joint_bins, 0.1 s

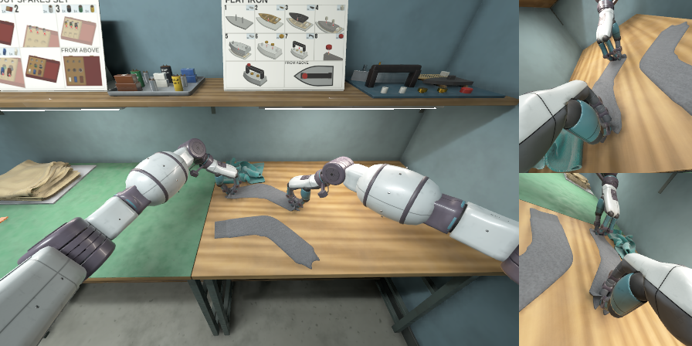R joints 89 45 -74 89 78 -47 -12, 807 -157 801, 2 2 -100, 64 77 3, 0, tips 22 50 152, 30 69 154, 6 67 153. L joints 84 27 -51 60 86 -70 -58, 885 137 801, 1 -3 -100, -25 97 -4, 0, tips 23 -52 151, 30 -71 153, 6 -71 153. Torso joints 435. Base. Head 0 37. Camera 223 0 1404, 80 0 -60, 0 -100 0

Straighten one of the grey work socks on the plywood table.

128 128 128 128 128 128 128 0 129 133 126 127 125 126 128 127 127 128 128 128 129 128 128 128 0 129 124 126 128 131 127 128 130 127 128 128 128 128 128 128
